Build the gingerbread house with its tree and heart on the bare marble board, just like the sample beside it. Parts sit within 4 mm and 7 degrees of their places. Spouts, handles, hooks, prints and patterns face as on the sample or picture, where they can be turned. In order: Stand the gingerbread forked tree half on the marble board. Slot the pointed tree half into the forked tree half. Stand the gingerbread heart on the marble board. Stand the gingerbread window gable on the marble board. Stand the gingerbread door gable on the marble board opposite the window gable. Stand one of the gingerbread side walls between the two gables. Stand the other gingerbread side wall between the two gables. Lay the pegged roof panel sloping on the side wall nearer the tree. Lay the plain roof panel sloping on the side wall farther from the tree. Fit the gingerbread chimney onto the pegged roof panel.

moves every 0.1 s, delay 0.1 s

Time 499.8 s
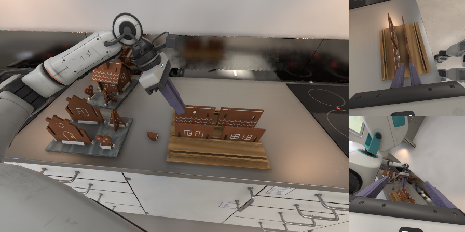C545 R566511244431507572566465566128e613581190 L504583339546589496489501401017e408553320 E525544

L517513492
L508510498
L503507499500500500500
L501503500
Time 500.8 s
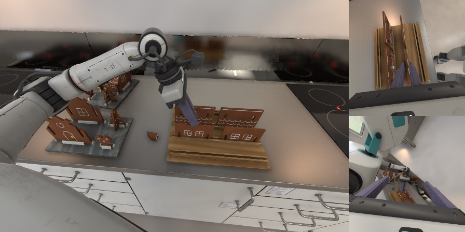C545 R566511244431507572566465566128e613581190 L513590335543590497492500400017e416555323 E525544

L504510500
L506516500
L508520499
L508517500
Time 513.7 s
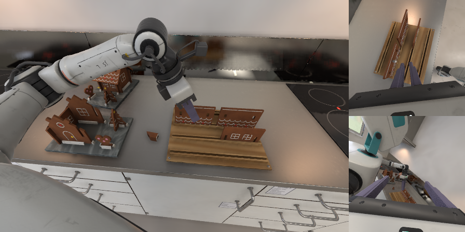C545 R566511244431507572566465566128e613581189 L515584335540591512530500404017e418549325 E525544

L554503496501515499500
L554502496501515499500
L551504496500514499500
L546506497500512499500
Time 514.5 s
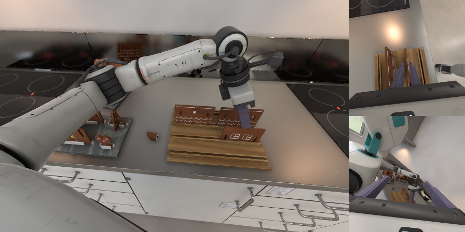C545 R566511244431507572566465566128e613581190 L555589332542591497493500400017e455550327 E525544

L501503501
hold
L500500500
hold
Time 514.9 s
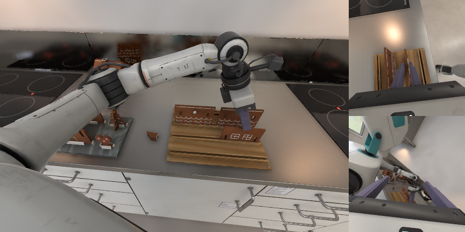C545 R566511244431507572566465566128e613581190 L556591332543590496492500400017e455551326 E525544

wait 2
L502504500
L505508500
L507514499
L509518499
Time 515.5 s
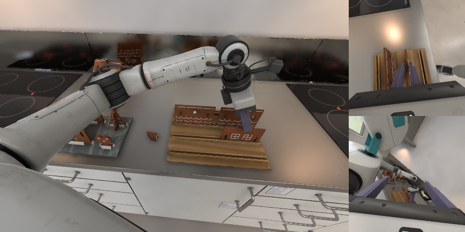C545 R566511244431507572566465566128e613581190 L557593332543590497492500400017e456551326 E525544

L507515499
L504509500
L503506500
L502504500
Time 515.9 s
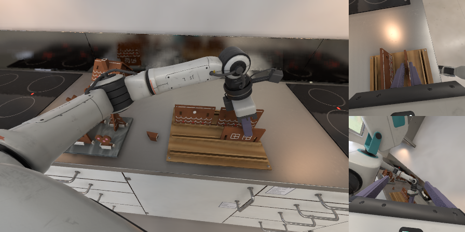C545 R566511244431507572566465566128e613581190 L560599332543590497492500400017e458554325 E525544

hold
hold
L500500500500500500491
hold
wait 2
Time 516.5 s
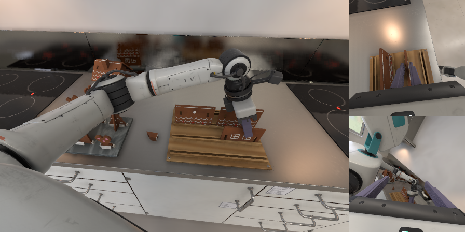C545 R566511244431507572566465566128e613581190 L560600332543590497492500400017e459554325 E525544

hold
hold
L500499500
L500494500
L500488500
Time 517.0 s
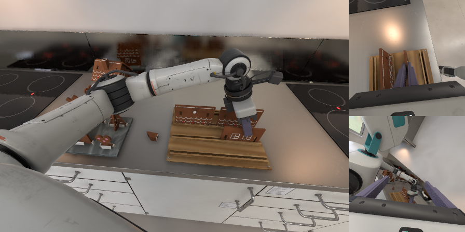C545 R566511244431507572566465566128e613581190 L560600332543590496492500400007e459554325 E525544

L500479500
L499473500
L496474501501499500500
L490480501500497500500
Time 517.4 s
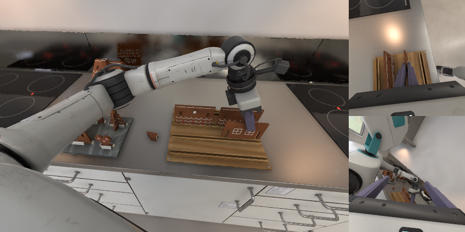C545 R566511244431507572566465566128e613581190 L560591332543590497493500400007e459550325 E525544

L476483503500492500500
L463482505500488500500
L455483506500486500500
L452485506500485500500
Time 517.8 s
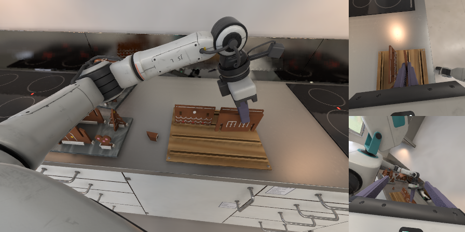C545 R566511244431507572566465567128e613581190 L550583333543590502504500400007e450547328 E525544

L450486506499484500500
L449487506499483500500
L448487506499483501500
L448488506500484501500
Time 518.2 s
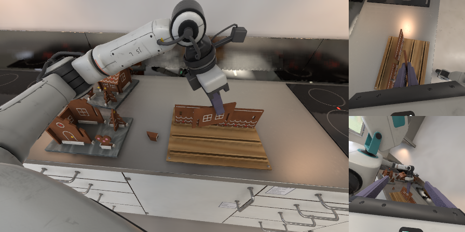C545 R566511244431507572566465567128e613581190 L528576335542590513528500404007e431545328 E525544

L449487507500484501500
L449488506499484501500
L448487506499484500500
L448487506499484500500
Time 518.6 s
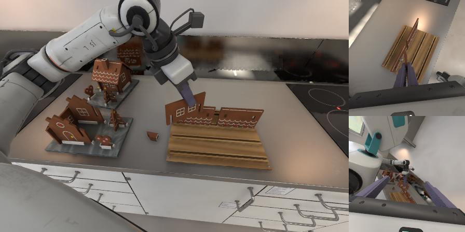C545 R566511244431507572566465567128e613581190 L506571338538590523551500414007e413542324 E525544

L448487507500483501500
L449487506500483501500
L448487506499484501500
L448487506499484501500
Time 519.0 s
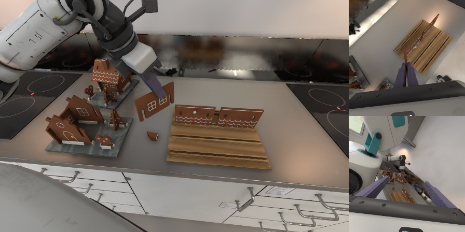C545 R566511244431507572566465567128e613581190 L483565340531590531571500430007e396539315 E525544

L448487506500484501500
L448487506500484501500
L448487505500483500500
L448487505500483500500
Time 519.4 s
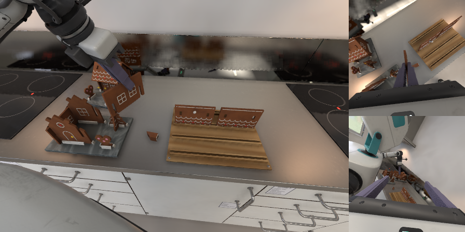C545 R566511244431507572566465567128e613581190 L460559342522590537586500449007e382536303 E525544

L448488505500484501500
L448488506500484501500
L448489506500484500500
L450491505500484500500
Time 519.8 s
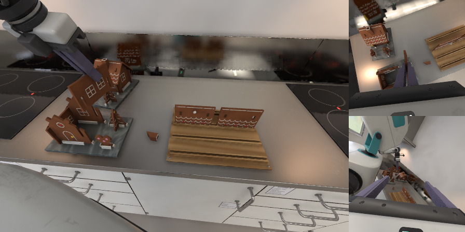C545 R566511244431507572566465567128e613581190 L437553344513590542596500472007e372534289 E525544

L459497503500487501500
L471503502500491501500e493500484
L485513501500495501500
L496520501
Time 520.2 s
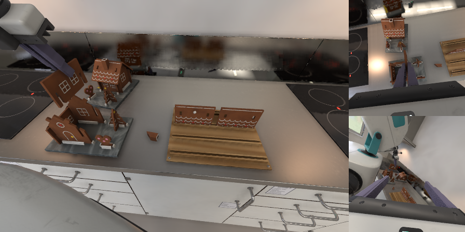C545 R566511244431507572566465566128e613581190 L419552346504590543600499491007e367534278 E525544

L500520500
L500516500
L500510500
L500505500
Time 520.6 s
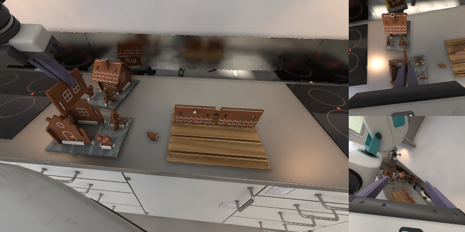C545 R566511244431507572566465566128e613581190 L417560346503590544600500493007e365533272 E525544

hold
hold
hold
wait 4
L501506499
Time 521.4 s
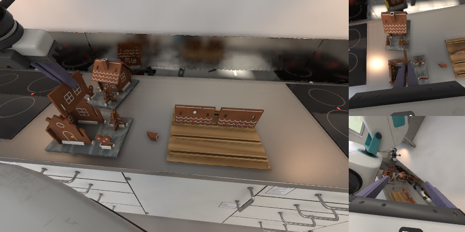C545 R566511244431507572566465566128e613581190 L417561346503590543600500493007e365533271 E525544

L501513499
L501522499
L501529499
L500528499
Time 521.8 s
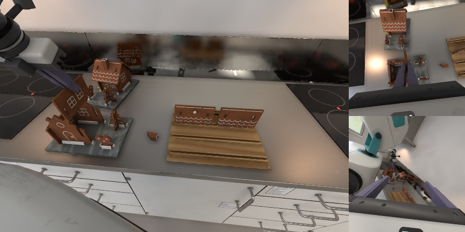C545 R566511244431507572566465566128e613581190 L418567346503590544600500493007e365533268 E525544

L500523499
L501521499e498501493
L501520499e498502494
L500517500
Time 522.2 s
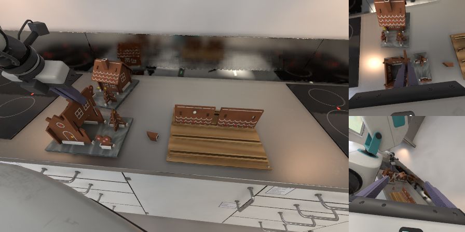C545 R566511244431507572566465566128e613581190 L418578345503590543600500493007e364532264 E525544

L500514500
L501509500
L500506500
L499505500
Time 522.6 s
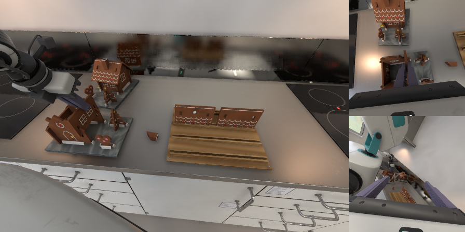C545 R566511244431507572566465566128e613581190 L418584345503590544600500493007e364531263 E525544

L498506500
L499506500
L500506500
L500506500
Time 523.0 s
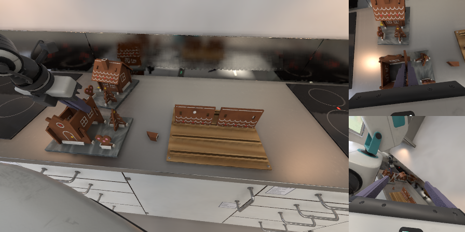C545 R566511244431507572566465566128e613581190 L418587345503590544600500493007e364531262 E525544

L501506500
hold
hold
hold
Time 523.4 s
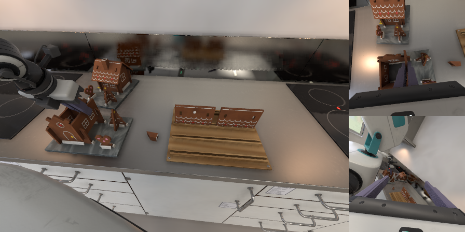C545 R566511244431507572566465566128e613581190 L418589346503590544600500493007e364531262 E525544

hold
hold
L500504500
L500509499
L500514499
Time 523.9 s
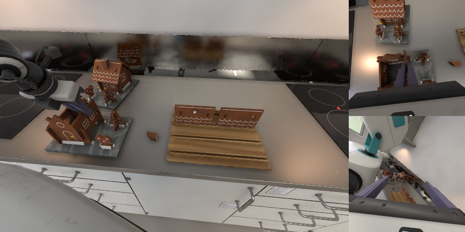C545 R566511244431507572566465566128e613581190 L418591346503590544600500493007e364531263 E525544

L501515500500500499500
L501514500
L501511500
L501507500
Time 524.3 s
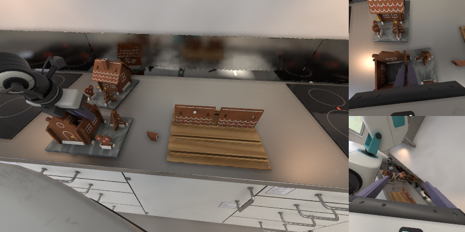C545 R566511244431507572566465566128e613581190 L418597346503590544600500493007e364530262 E525544

L501505499
hold
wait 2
L501501500500500500510
hold
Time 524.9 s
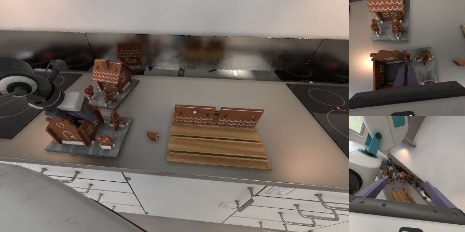C545 R566511244431507572566465566128e613581190 L418598346503590544600500493007e364530262 E525544

hold
hold
hold
hold
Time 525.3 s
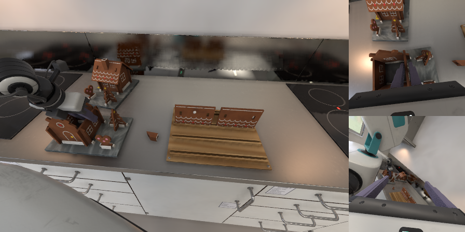C545 R566511244431507572566465566128e613581190 L418599346503590544600500493017e364530263 E525544

L499497498
L499492496
L499483492
L499474488e498503487
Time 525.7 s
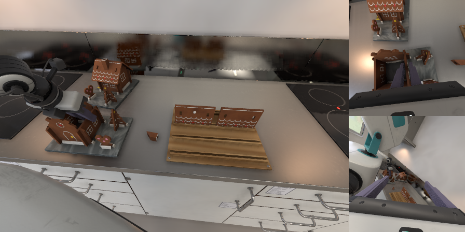C545 R566511244431507572566465566128e613581190 L418596344503590544600500493017e364530261 E525544

L504473488500503500500
L512479492500506500500
L521487498500510500500
L532494504500514499500
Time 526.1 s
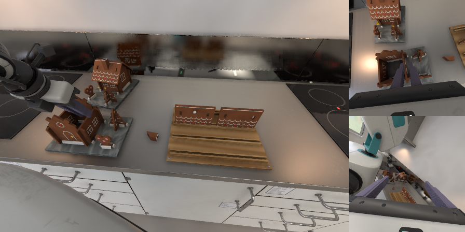C544 R566510244431507572566465566128e613581190 L421586340506590544599500487017e363531258 E525544

L538497506501517498500
L540498506501518498500
L540498506501518499500
L540497506501518499500
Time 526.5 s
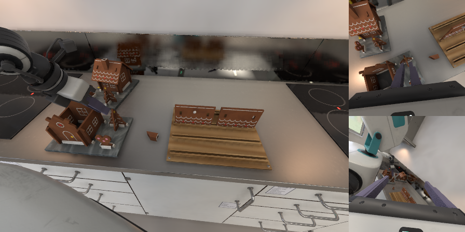C545 R566510244431507572566465566128e613581190 L438584342519589541592498462017e365532269 E525544

L540497506501518498500
L540498506501519498500
L540498505501519499500
L540497505501518499500
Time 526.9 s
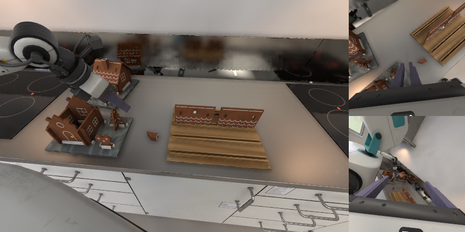C545 R566510244431507572566465566128e613581190 L455583345532588535578497437017e369535283 E525544

L540497505501518498500
L539497505501518498500
L539497505501518499500e520504529
L539497505501518499500
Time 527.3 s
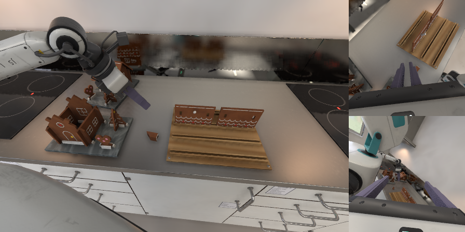C545 R566510244431507572566465566128e613581190 L473582348542587526557497418017e378539297 E525544

L539498505502518498500
L539498504502518498500
L539497504501518498500
L539497505501518499500
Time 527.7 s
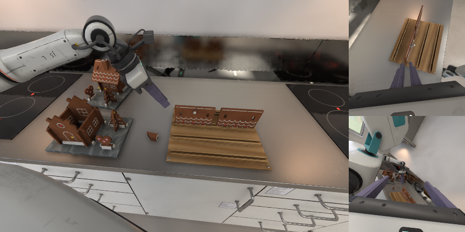C545 R566511244431507572566465566128e613581190 L490581350549586515532498405017e389541310 E525544

L538497504501518499500
L537497504501517498500e534501520
L535499504501516498500e533501517
L531502503502514499500e531502514
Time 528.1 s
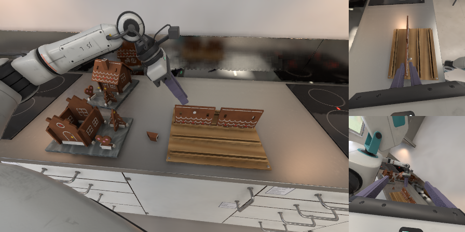C545 R566511244431507572566465566128e613581190 L507580352553585501505498400017e404543320 E525544

L524505502501509499500e522501509
L516508501501504499500e514503505
L509508500
L504505500500500500500
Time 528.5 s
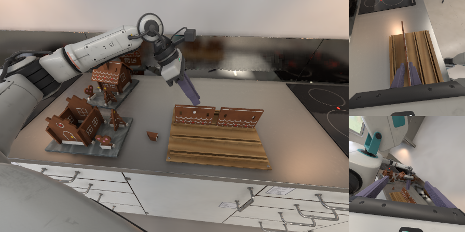C545 R566511244431507572566465566128e613581190 L517582353553585496493500400017e415544324 E525544

L502503500
hold
hold
hold
hold
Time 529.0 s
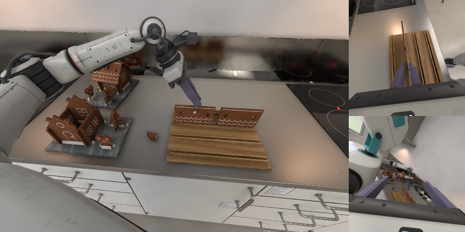C545 R566511244431507572566465566128e613581190 L517583353553585496493500400017e416545325 E525544

hold
L502503499
L505508499500500499500
L509514499
L511517499
L509515498
